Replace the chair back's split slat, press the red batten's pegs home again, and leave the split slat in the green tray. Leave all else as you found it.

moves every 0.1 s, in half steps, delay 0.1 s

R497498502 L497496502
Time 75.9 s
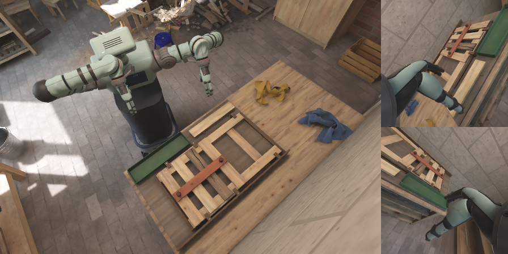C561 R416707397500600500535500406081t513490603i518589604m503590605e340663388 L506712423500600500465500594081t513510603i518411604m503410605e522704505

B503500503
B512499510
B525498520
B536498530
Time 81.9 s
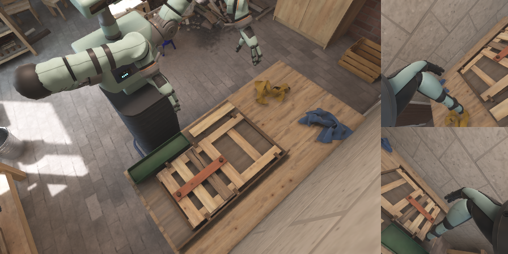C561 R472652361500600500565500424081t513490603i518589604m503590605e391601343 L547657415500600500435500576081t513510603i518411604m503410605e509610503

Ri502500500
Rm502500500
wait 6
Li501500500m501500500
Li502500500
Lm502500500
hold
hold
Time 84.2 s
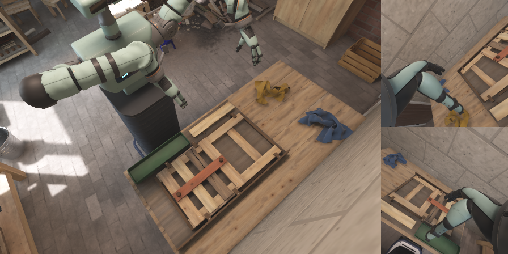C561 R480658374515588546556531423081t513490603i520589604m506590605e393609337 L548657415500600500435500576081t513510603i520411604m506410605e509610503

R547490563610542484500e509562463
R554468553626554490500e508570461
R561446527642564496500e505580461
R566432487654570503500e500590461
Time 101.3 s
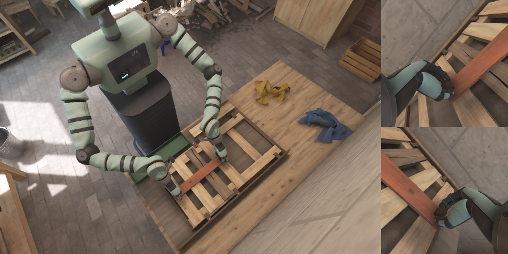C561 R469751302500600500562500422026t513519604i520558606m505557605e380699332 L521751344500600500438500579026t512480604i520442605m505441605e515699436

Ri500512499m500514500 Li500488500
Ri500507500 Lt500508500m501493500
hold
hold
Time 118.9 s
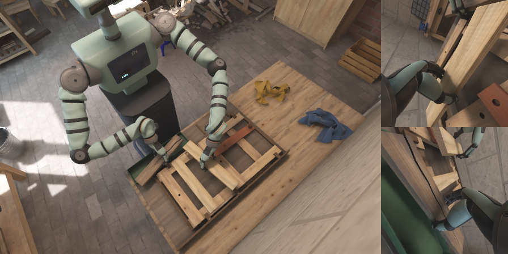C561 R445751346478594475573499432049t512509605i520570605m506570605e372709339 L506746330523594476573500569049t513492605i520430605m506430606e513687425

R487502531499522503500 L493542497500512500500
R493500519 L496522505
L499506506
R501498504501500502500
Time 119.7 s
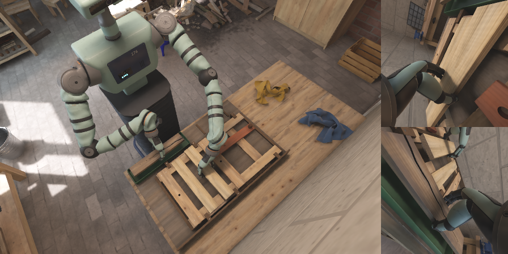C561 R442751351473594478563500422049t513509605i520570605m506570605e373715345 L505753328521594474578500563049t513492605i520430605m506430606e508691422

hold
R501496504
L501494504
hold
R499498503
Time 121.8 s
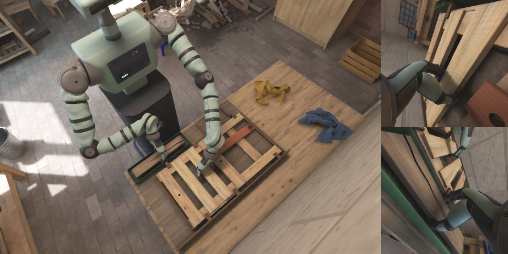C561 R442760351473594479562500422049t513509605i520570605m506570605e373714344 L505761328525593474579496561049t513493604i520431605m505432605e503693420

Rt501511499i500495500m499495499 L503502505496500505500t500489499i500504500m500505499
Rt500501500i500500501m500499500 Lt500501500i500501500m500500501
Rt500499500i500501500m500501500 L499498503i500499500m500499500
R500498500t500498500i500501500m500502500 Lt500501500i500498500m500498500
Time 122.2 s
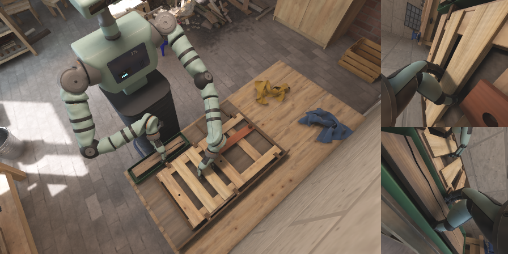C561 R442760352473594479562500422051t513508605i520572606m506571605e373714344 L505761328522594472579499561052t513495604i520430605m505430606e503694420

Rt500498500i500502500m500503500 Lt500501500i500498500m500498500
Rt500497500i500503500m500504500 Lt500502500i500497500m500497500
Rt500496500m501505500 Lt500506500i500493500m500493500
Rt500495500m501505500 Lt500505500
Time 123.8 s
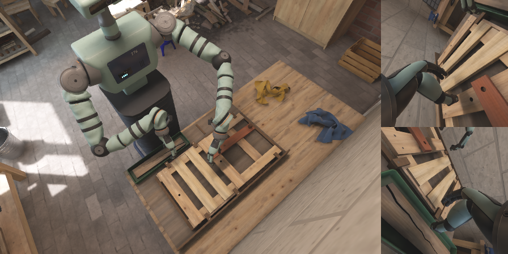C561 R462746351477596484562502421054t512506604i520573605m506572605e390713346 L520740344518597482547507588050t513491604i520428605m505428605e527682442

R578490501503500493500e565472500 L570502576502452518500i500499500m500499500
R577490499503500493500e565466500 L569504574502452518500
R577490499504500492500 L571504573504452517500
R577490499504500492500 L572504575503454515500
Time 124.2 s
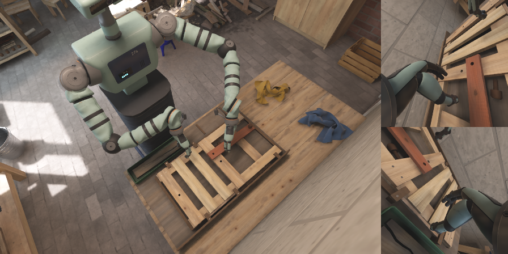C561 R480744351481597487562501421054t512506604i520573605m506572605e404706347 L536741361510599489510510599053t513494604i520428605m505428605e533680459

R577490499504500492500 L570504576503454515500
R577492499504500492500 L570502576502452518500
R575492498503500493500 L572504575502452518500
R574490499503500493500 L571504573503452515500
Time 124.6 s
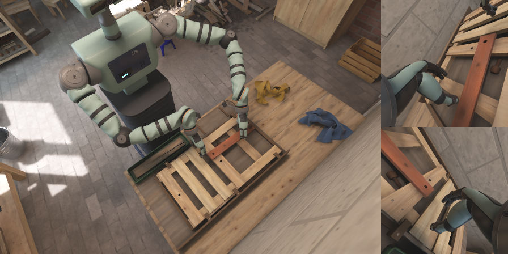C561 R498743351484598490561502421054t512506604i520573605m506572605e418699352 L552742378500600493473507596054t513494604i520428605m505428605e534678473

R567492499503500493500 L563512569503454515500
R558496497503498493500 L554528560503456515500
R544502497503498493500 L538540542503464512500
R528510498503500493500e526478517 L518540519502478506500e496516493
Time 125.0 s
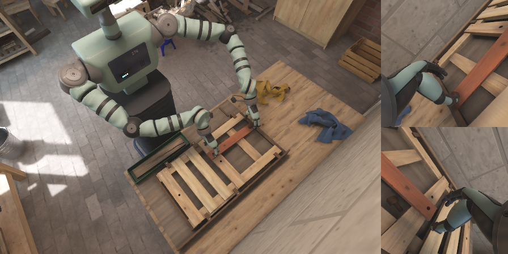C561 R511743352488599493562502421054t512506604i520573605m506572605e428692359 L565749391491599493443500582054t513494604i520428605m505428605e534679479

R513512498e514484507 L503528505501490502500
Re507492503 L497510499500496500500
hold
hold
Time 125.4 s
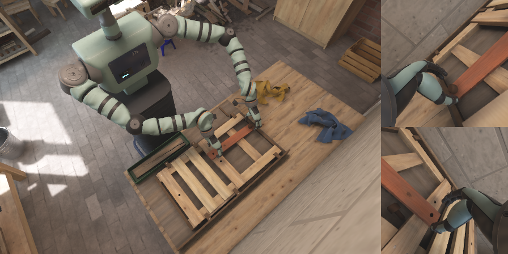C561 R514745351490599493561501421054t512506604i520573605m506572605e430690360 L566753392490599493439499579054t513494604i520428605m505428605e533681478

hold
hold
hold
R493498497 L494496499
L493496497
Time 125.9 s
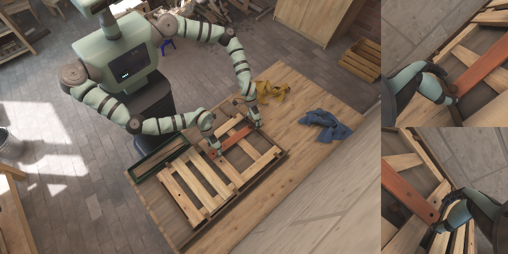C561 R514745351490599493561501421054t512506604i520573605m506572605e430690359 L566753392490599493439499579054t513494604i520428605m505428605e533681478

hold
hold
hold
R498510501e506494506 L498512501
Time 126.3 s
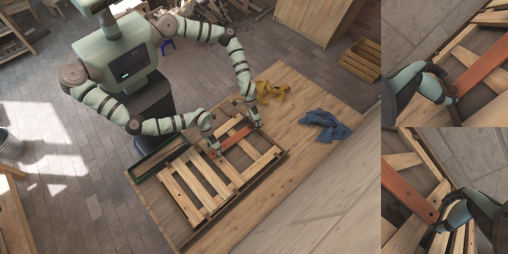C561 R513745351490599493561501421054t512506604i520573605m506572605e429690359 L565753391490599493439499579054t513494604i520428605m505428605e533681478

R497526499e507492507 L497526502
R497532499e508492509 L496532501
R496530501t500504500i500497500m500497500e509494511 L496530501t500497500i500503500m500503500
R496526501502500499500t500506500i500495500m500495500e509496513 L496526501t500494500i500505500m500505500
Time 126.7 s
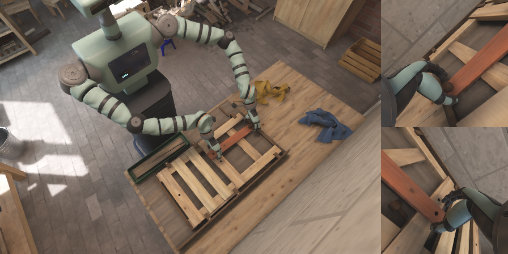C561 R513752351490599493561501421053t512506604i520572605m506572605e431689361 L565760391490599493439499579053t513493604i520428605m505428605e532685476

R496520501i500495500m500495500e507498514 L498520501m500505500
R496508501t500505500i500495500m500495500e506500508 Lt500495500i500505500m500505500
Rt500504500i500495500m500495500 L496500501t500496500i500505500m500505500
Rt500504500i500495500m500495500 Lt500496500i500505500m500505500
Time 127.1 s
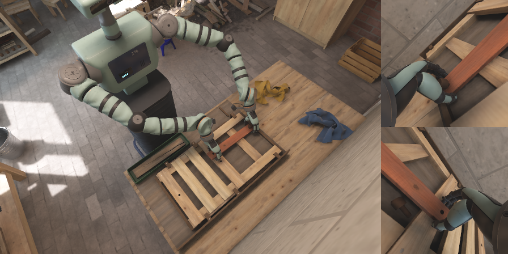C561 R513756351490599494561501421042t512512604i520566605m506566605e432689362 L565764391490599493439499579042t513488604i520434605m505434605e531687475

Rt500501500i500499500m500499500 Lt500497500i500501500m500501500
Rt501507499i500498499m500498499 Lt501491499i500502500m500503499
Rt501513498i499496499m500496498 Lt501486498i499505499m500505498
Rt501515498i499494499m500494498 Lt501486498
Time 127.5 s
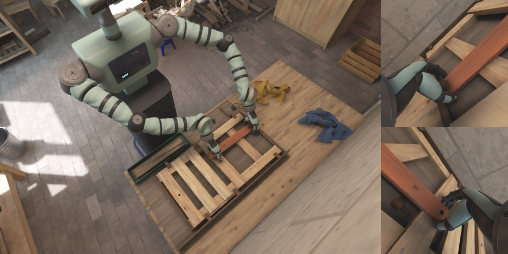C561 R513755351490599494561501421040t513513604i520566605m506566605e432689362 L565764391490599493439499579040t513487604i520434606m505434605e531687475

Ri499493500m500493499 Lt501485498i499508499m500508498
R497494499 L498492501
R497480499 L498480501
R496464501e502480484 L496466501
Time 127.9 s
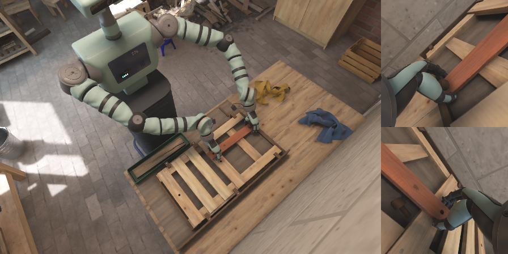C561 R514754351490599494561501421039t513513604i520565606m506565605e432688361 L565762391490599493439499579039t513487605i520435605m506435605e532686475

R496456501 L496458501
R494458499 L494456499
R485464488502500499500 L486460490
R474472476 L477468477502500499500
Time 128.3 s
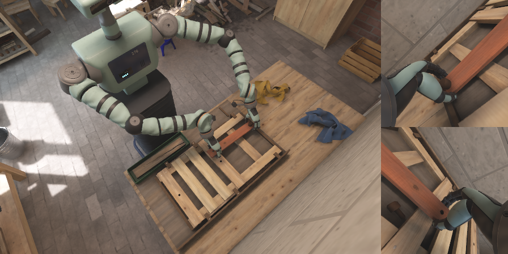C561 R512746350491599494561501421039t513513604i520565606m506565605e430685355 L564754391490599493439499579039t513487605i520435605m506435605e533682477

R462488461501500497500 L463480460502500496500
R454500449502500496500 L452490450
R449504445503500498500 L449494445502500496500
R446504445503500498500e451498451 L447494446
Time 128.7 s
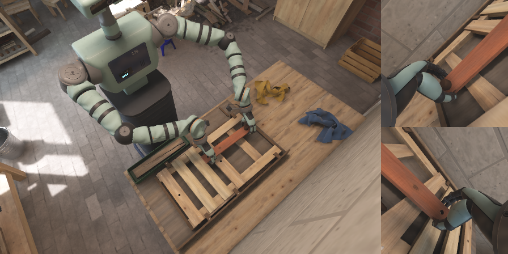C561 R503745339493600495562501421039t513513604i520565606m506565605e420686344 L555752380492600495439499579039t513487605i520435605m506435605e532684471

R447504446502500496500 L448494448501500497500
R450502447502500496500 L450494447502500496500
R449504445 L450494447502500496500
R449504445503500498500 L447494446502500496500
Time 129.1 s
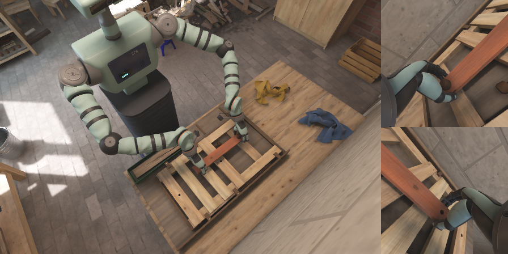C561 R492747327495600497562500421039t513513604i520565606m506565605e407685334 L544751368495600496439500579039t513487605i520435605m506435605e530688460

R449504445 L447494446502498496500
R449504445502500496500e451492473 L450494447e481508443
R449504445502500496500 L450492447501500497500e480504441
R449504445 L450494447501500494500
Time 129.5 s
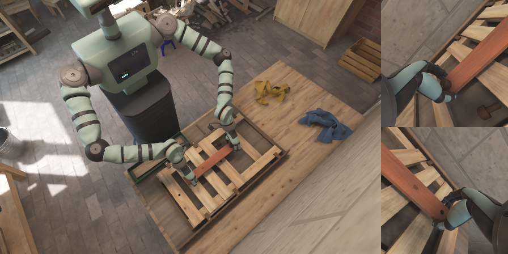C561 R482749315498600499562500422039t513513604i520565606m506565605e395684328 L534751356497600498438500579039t513487605i520435605m506435605e526690448

R450502447502500496500 L449494450502500496500
R452502450 L452492450502500496500
R461502459502500499500 L461494459
R471502471502500499500 L471496471501500497500
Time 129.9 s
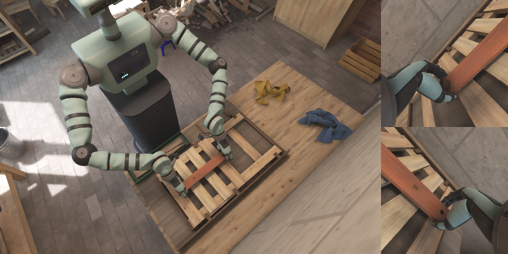C561 R472750303500600500562500422039t513513604i520565606m506565605e385683325 L524750345500600500438500578039t513487605i520435605m506435605e519692437

R484500487 L484496487
R496496498
hold
hold
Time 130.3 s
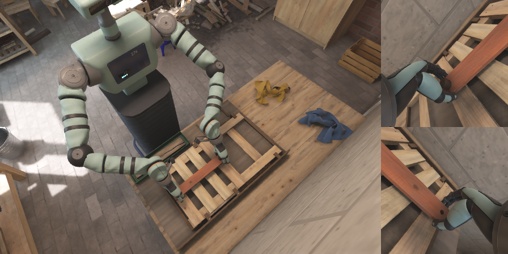C561 R470750301500600501562500422039t513513604i520565606m506565605e384683325 L522750343500600500438500579039t513487605i520435605m506435605e518692434

hold
hold
R499496503 L499498503
R501496504 L501498504
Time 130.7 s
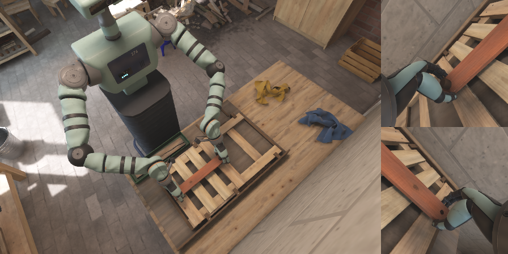C561 R470750301500600501562500422039t513513604i520565606m506565605e384683325 L522750343500600500438500579039t513487605i520435605m506435605e518692434

hold
hold
hold
R499498503 L501500502
R499502503 L501504502
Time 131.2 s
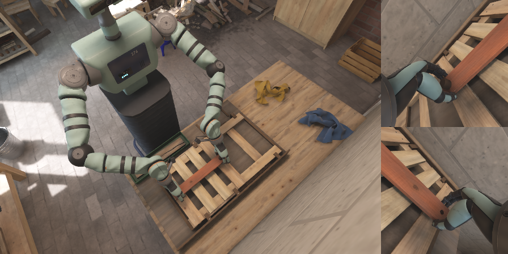C561 R470750302500600501562500422039t513513604i520565606m506565605e384683325 L522750343500600500438500579039t513487605i520435605m506435605e518692434

R499506503 L501506502
R499508503 L499508503
R498510501 L499510503
R498512501 L499512503
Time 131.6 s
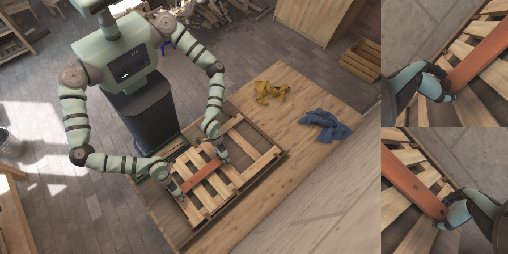C561 R470752302500600501562500422039t513513604i520565606m506565605e385685325 L522753343500600500438500579039t513487605i520435605m506435605e517693434

R498512501 L499512503
R498510501 L498510501
R499508503 L498506501
L499502503
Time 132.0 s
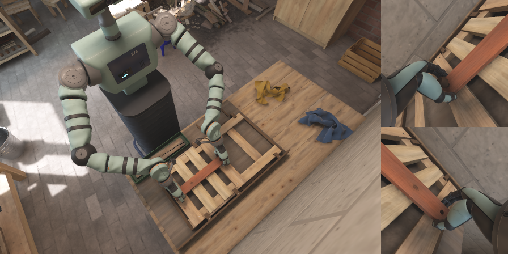C561 R470756301500600501562500422039t513513604i520565606m506565605e385686326 L522756343500600500438500579039t513487605i520435605m506435605e516694434

R498498501 L501500502
R500496500 L500498500
R502496499 L500496500
R502496499 L502496499
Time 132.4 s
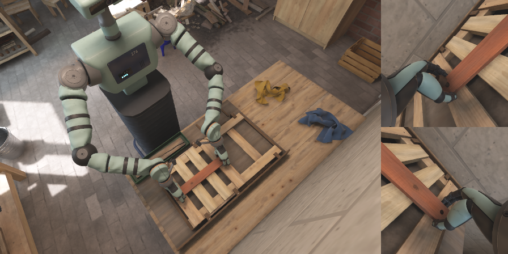C561 R471756301500600501562500422039t513513604i520565606m506565605e386687326 L523757342500600500438500579039t513487605i520435605m506435605e516695433

Li500507499m499507499
R500498500t500510499i500495499m499495499 L500498500t501489498i500505499m499505499
Rt500503500i500498500m500498500 Lt500496500i500502500m500502500
R498496504t500499500i500501500m500501500 Lt500501500i500499500m501500500
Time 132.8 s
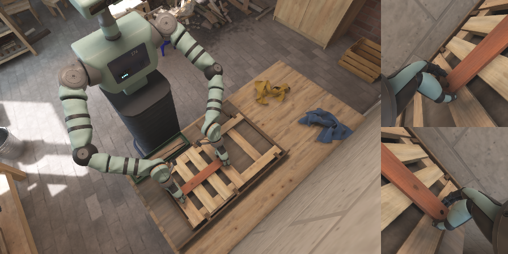C561 R471756301500600501562500422040t512513604i520565606m505565605e386687326 L523757342500600500438500579040t513487605i520435605m505435605e515694433

Rt500499500i500502500 Lt500501500i500499500m501499500
Rt500499500i500502500m500502500 L498498504t500501500i500498500m500498500
Rt500498500i500503500m500503500 Lt500502500i500497500m500497500
Rt500495500i500505500m500505500 L499496503t500505500i500495500m500494500
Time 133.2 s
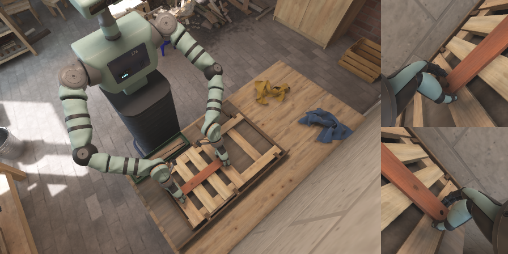C561 R471756301500600501562500422044t512511605i520567606m506567606e386687326 L523757342500600500438500579044t513489605i520433605m506433606e515695433

Rt500496500 Lm500496500
Lt500503500
Lt500501500
hold
hold
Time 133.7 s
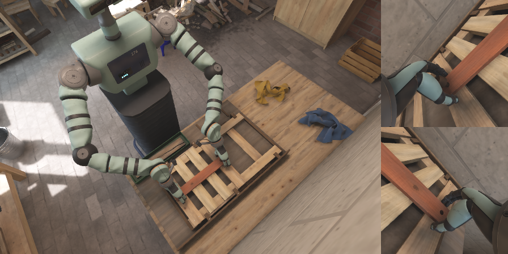C561 R471756301500600501562500422052t512507605i520572606m506572605e386687326 L523757342500600500438500579052t513493605i520429605m506429606e515695433

L499480503t500502500i500498500m499498500
L499462503e513480501
L498444501m500498500
L503436498
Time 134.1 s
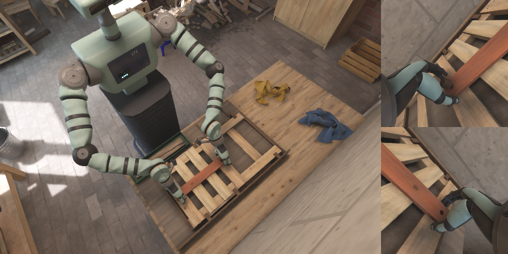C561 R471756301500600501562500422052t512507605i520572606m506572605e386687326 L523750342500600500438501579055t513495605i520427605m505427605e518691434

L514454481
L527478465
L527492465
L519498475
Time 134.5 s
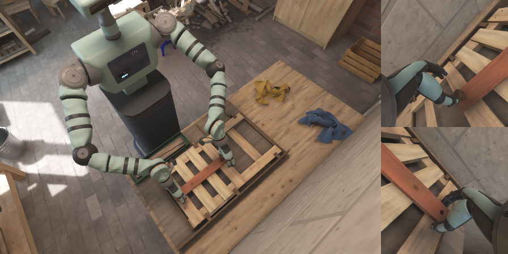C561 R471756301500600501562500422052t512507605i520572606m506572605e386687326 L528744336500600500438500579056t513495605i520427605m506426605e516687428

L509498489
hold
hold
L498498504
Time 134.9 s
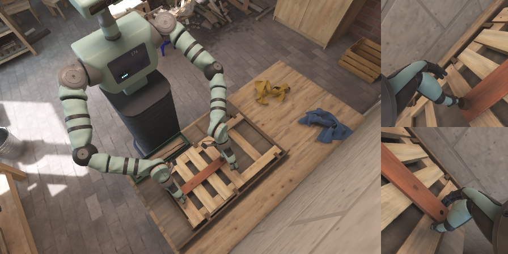C561 R471756301500600501562500422052t512507605i520572606m506572605e386687326 L529744334500600500438500579056t513495605i520427605m506426605e515687426

hold
hold
L499502503
L499510503501498502500
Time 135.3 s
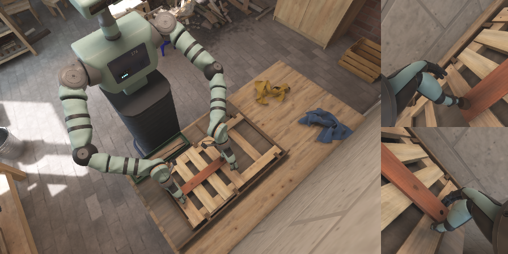C561 R471756301500600501562500422052t512507605i520572606m506572605e386687326 L529745334500600500438500579056t513495605i520427605m506426605e515687426

L498518501
L497520502
L496522505
L499522506t500498500
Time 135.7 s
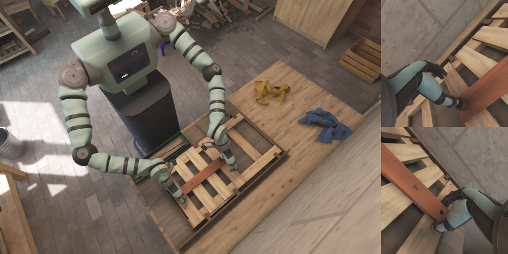C561 R471756301500600501562500422052t512507605i520572606m506572605e386687326 L529748334499600501437499578058t512497604i520427605m506426605e513688425

L499518506
L499516503
L499518503t501498500
L499520503
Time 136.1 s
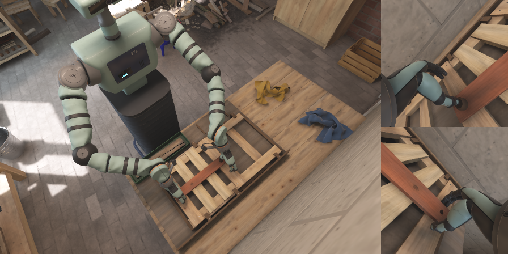C561 R471756301500600501562500422052t512507605i520572606m506572605e386687326 L529750334499600501437498578057t512497604i520427605m506426605e512689425

Lt502497501
L502522503498500497500t502497501
hold
L502520503t503496501
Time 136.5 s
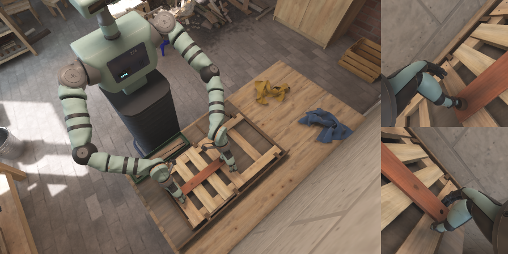C561 R470756301500600501562500422052t512507605i520572606m506572605e386687327 L529750334498600502438497578058t511497604i520427605m506426605e511689424

hold
Lt503495501
hold
Lt504494501
hold
Lt504493501
hold
R502488499t500498500i500502500m500502500 L501510504t504493501
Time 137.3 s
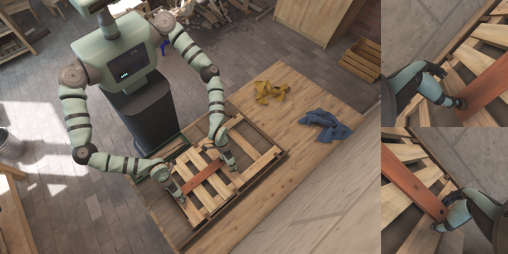C561 R470756301500600501562500422052t512507605i520572606m506572605e386687326 L529750334498600502438497578057t512497604i520427605m506426605e511689424

R502472499 L499492506494500494500
R491456494e486470486 L501476519490500499500t504493501
R477444484e473462482 L500466543487502509500t501498500
R458448473e460466483 L496472565486504519500t498503500
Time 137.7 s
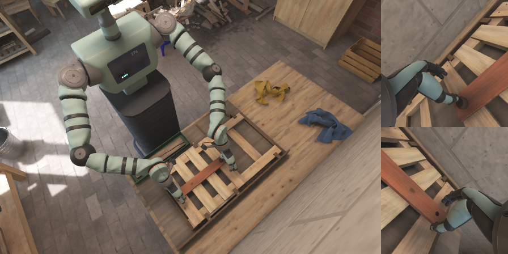C561 R470750299500600501562500422056t512505605i520574606m506573605e382681324 L529747336497600498438500578051t516490605i520427605m506426605e518689432

R439466459e450472486 L496482577485504524500t497505499
R433482451e450478490 L498490576487504528500
R439488452 L500496568489504527500
R451490458 L501496555490504521500
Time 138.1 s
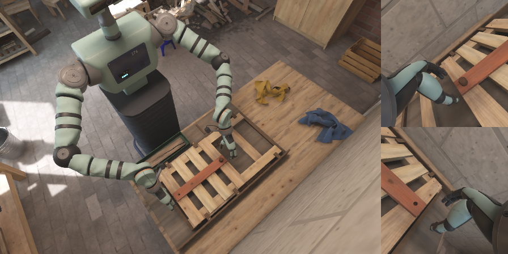C561 R457743290500600500562500422056t512505605i520574606m506574605e371675321 L528744352479597488441497580055t513494604i520427605m506426605e527691452

R463492470 L501496540494504516500
R479494483497500499500 L501496526496502512500
R491496494 L499498513
R497498502500500500500
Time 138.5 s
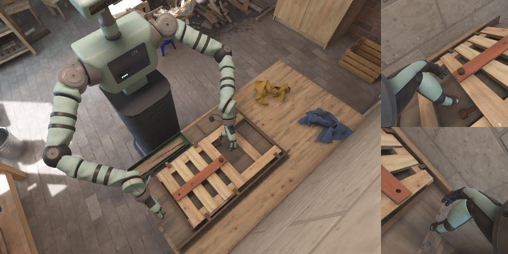C561 R450742284500600500562499422056t512505605i520574606m506574605e367674321 L528744359469594484442494582056t513495604i520427605m506426605e528691459

hold
hold
R498496501 Li500499500m500501500
Lt500504501i498495501m499510497
Lt500509500i496490500m498529483
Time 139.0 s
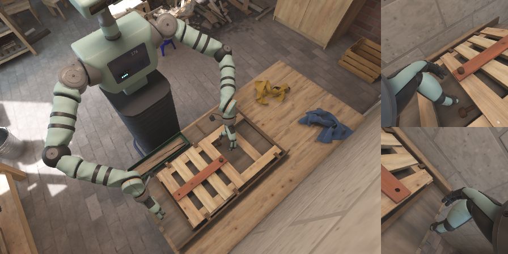C561 R450742284500600500562500422056t512505605i520574606m506574605e367674321 L528744359468594484443494582056t513496605i520425606m505429605e528691459

Lt500513499i494487498m499533468
Lt500511499i494490498m501524465
Lt500508499
hold
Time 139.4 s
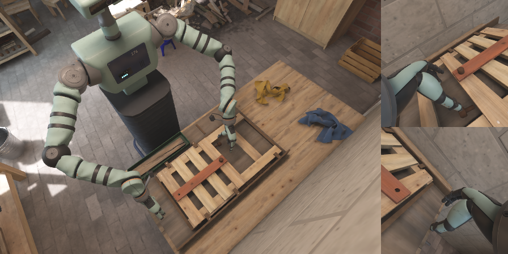C561 R450742284500600500562500422056t512505605i520574606m506574605e367674321 L528744359468594484443494582060t513510603i513411604m505463568e528691459

Lm500501495
Lm500500496
L498500504t500495501i500510501
L498504508498502504500t500489501i500516501
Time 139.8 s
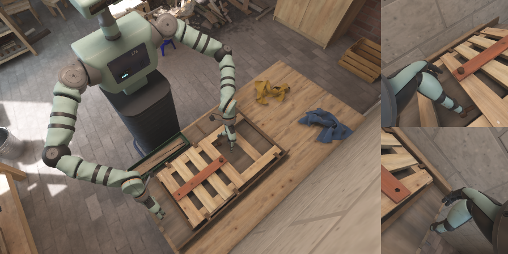C561 R450742284500600500562500422056t512505605i520574606m506574605e367674321 L528744359468594484443494582058t513510603i513414604m505463563e528691459

L498508511497502507500t500485501i500515501
L497510514497500507500t500487500i500513500
L498512516497502509500t500488500i500513500
L498516518496502512500t500487500i500505500
